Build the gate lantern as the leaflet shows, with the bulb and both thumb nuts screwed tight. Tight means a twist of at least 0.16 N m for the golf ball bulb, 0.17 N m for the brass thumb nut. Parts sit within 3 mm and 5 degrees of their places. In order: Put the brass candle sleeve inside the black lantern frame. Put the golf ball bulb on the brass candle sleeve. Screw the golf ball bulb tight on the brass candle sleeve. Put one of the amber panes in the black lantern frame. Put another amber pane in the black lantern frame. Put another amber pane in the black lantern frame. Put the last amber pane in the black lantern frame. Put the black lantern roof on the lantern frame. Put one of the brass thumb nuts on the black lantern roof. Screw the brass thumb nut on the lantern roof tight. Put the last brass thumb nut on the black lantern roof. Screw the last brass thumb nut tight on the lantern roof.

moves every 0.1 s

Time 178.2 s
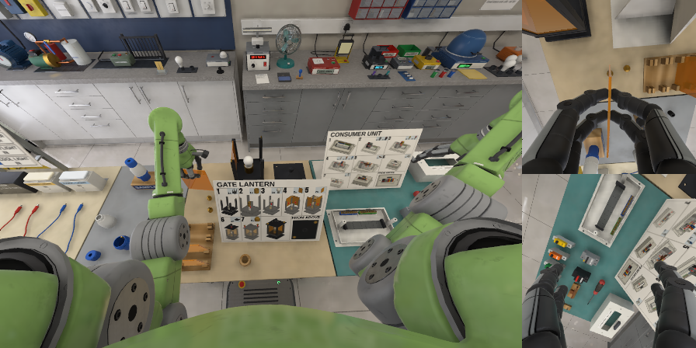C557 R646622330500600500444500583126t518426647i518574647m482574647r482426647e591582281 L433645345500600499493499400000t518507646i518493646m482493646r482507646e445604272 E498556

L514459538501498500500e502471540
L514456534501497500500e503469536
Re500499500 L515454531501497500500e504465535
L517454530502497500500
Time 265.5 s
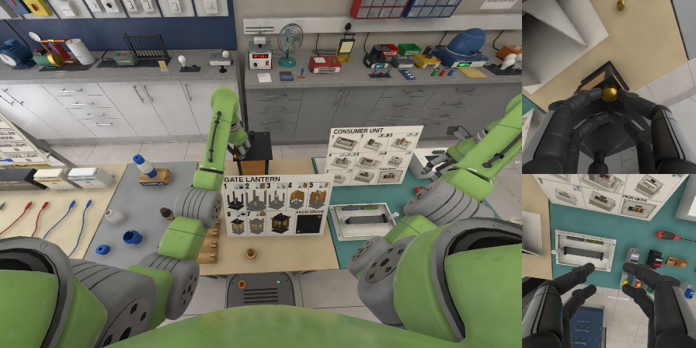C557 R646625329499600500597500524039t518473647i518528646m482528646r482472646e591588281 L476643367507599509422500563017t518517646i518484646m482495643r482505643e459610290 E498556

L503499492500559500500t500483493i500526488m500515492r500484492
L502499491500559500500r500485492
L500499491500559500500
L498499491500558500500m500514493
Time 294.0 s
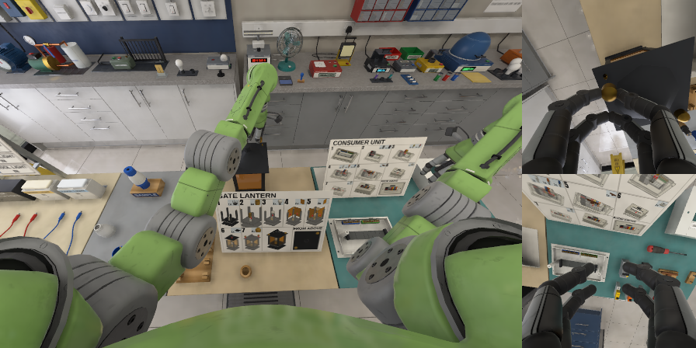C557 R646626330500600500597500524039t518473647i518528646m482528646r482472646e591589281 L492636382489599503474500404016t518516646i518484646m482495643r482506643e473577307 E498556

hold
hold
hold
hold
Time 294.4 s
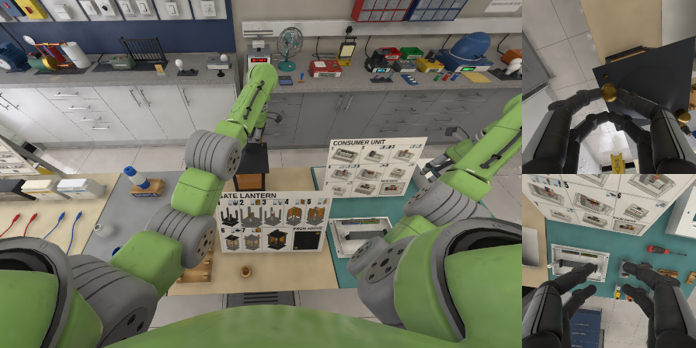C557 R646626330500600500597500524039t518473647i518528646m482528646r482472646e591589281 L492636382489599503473500404016t518516646i518484646m482495643r482506643e473577307 E498556

hold
hold
Le500527503
L497500498
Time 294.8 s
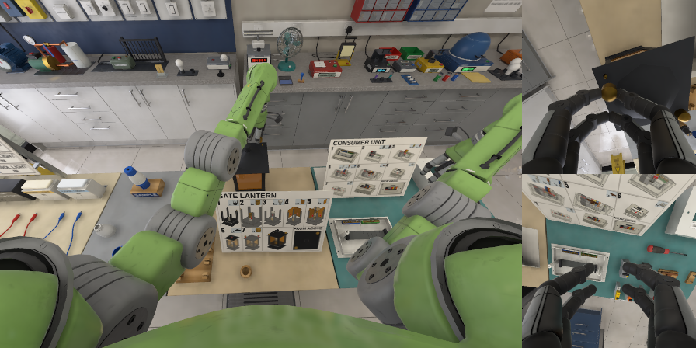C557 R646626330500600500597500524039t518473647i518528646m482528646r482472646e591589281 L492636382489599503473500404016t518516646i518484646m482495643r482506643e473577307 E498556

L498500498
hold
hold
hold
R498497498 L505503499
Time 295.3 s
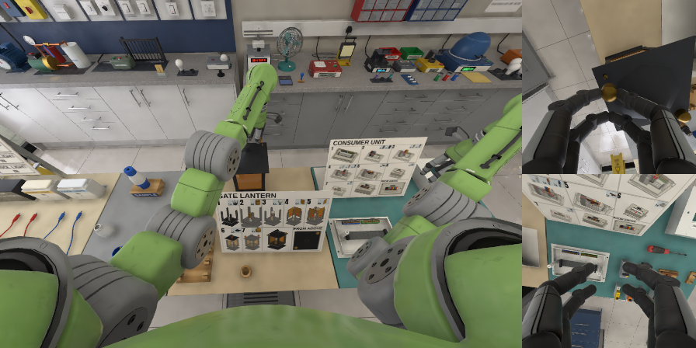C557 R646626330500600500597500524039t518473647i518528646m482528646r482472646e591589281 L492637382489599503473500404016t518516646i518484646m482495643r482506643e473577307 E498556

L511507500
L510509500
L504509499
L499507499
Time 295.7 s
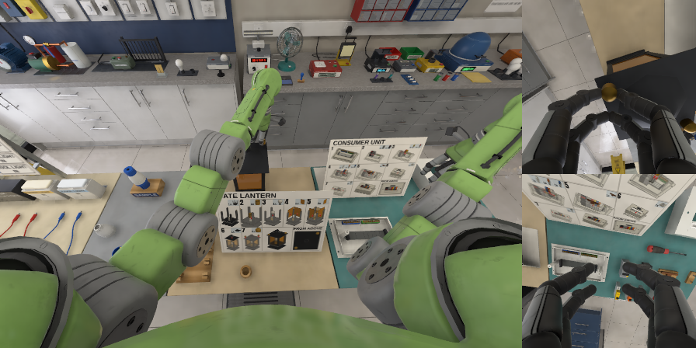C557 R646626330499600500597500524039t518473647i518528646m482528646r482472646e591588281 L496641383489599503473500404016t518516646i518484646m482495643r482506643e475578308 E498556

L498504498
R498498498 L498503498
L499504498
L499505498
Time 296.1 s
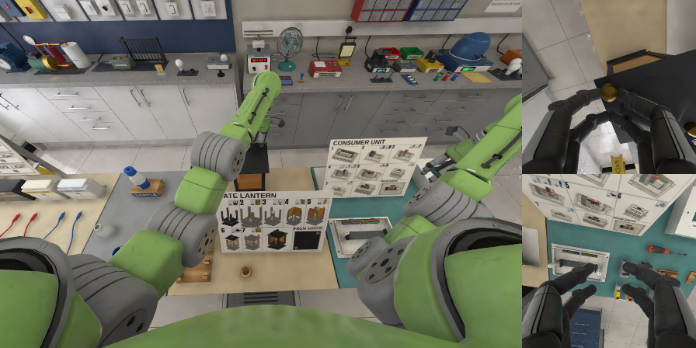C557 R646626330500600500597500524039t518473647i518528646m482528646r482472646e591588281 L496643383489599503473500404016t518516646i518484646m482495643r482506643e475580308 E498556

L499504498
L499503498
Le500527501
Li500526488m500515492r500485493e500526501
R499499499 Le500526501
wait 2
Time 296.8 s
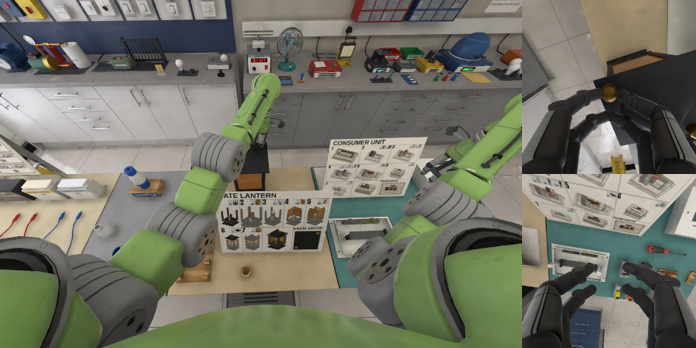C557 R646626330500600500597500524039t518473647i518528646m482528646r482472646e591588281 L496644383489599503473500404016t518516646i518484646m482495643r482506643e475580308 E498556

L501500501500523500500
L503500503500546500500
L504500504501556500500
L505500503501558500500
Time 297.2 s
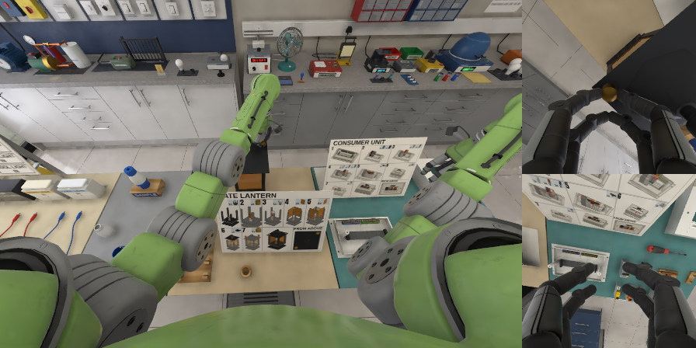C557 R646626330500600500597500524039t518473647i518528646m482528646r482472646e592588281 L497643385492599507437500422016t518516646i518484646m482495643r482506643e475585307 E498556

L506500501500558500500
L507500500500558500500
L507500498500558500500
L507500497500558500500
